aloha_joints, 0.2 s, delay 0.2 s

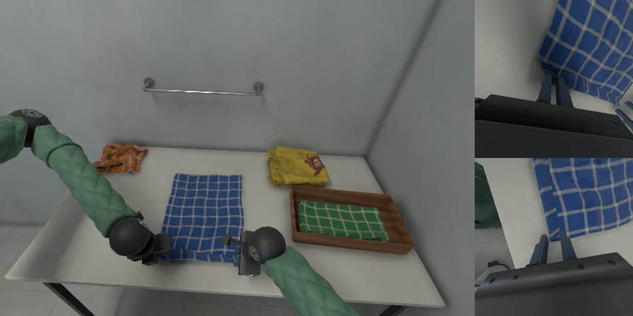R joints 45 56 -69 124 -114 63 -57, 597 -152 31, 11 43 -90, 86 41 31, 24. L joints 73 37 -109 135 40 -85 -35, 497 58 32, 33 1 -94, 60 -77 21, 10. Torso joints 709. Base. Camera 265 -315 745, 68 36 -64, 48 -88 2
[1.283, 0.646, -1.908, 2.361, 0.701, -1.490, -0.605, 0.09, 0.779, 0.976, -1.196, 2.159, -1.995, 1.101, -0.992, 0.22, 0.709, 0.000, 0.000, 0.000]

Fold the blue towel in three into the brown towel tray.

[1.287, 0.658, -1.851, 2.391, 0.778, -1.519, -0.485, 0.31, 0.844, 0.951, -1.218, 2.211, -2.068, 1.281, -0.886, 0.31, 0.709, 0.000, 0.000, 0.000]
